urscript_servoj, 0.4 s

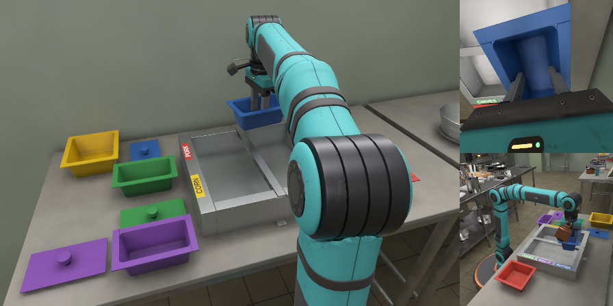R joints 13 5 84 1 90 71, 696 -145 174, 1 1 -100, 100 10 1, 49. Camera -59 189 585, 79 -25 -57, -31 -95 -1
servoj([0.2276, 0.0928, 1.4643, 0.0106, 1.5777, 1.2440])
rq_move(141)

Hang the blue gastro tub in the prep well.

servoj([0.2924, 0.1191, 1.4814, 0.0028, 1.5321, 1.3018])
rq_move(117)
